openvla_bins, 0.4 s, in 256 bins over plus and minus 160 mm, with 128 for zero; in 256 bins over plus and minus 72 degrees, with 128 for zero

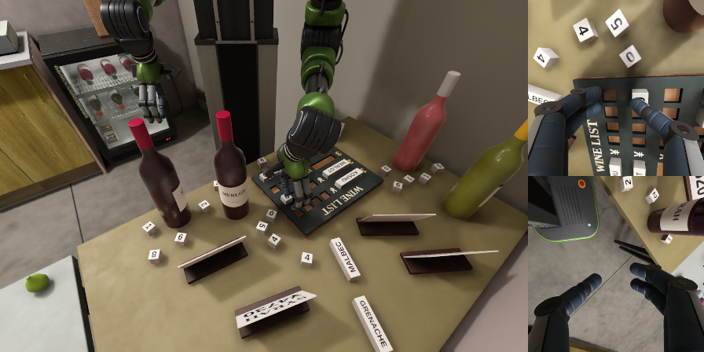R -303 -174 696, 0 89 45, 0 45 -89, 37, tips 0 -28 146, 12 26 146, -12 26 146. L 75 57 641, 5 80 60, -44 -52 73, 37, tips 0 27 145, 12 -27 147, -12 -26 147. Base. Camera 1389, -1 -70 -72

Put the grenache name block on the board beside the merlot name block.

128 128 128 128 128 128 76 128 128 128 128 128 128 128 128 128 161 193 85 122 166 164 75 128 128 128 128 128 128 128 128 128 128 128 128
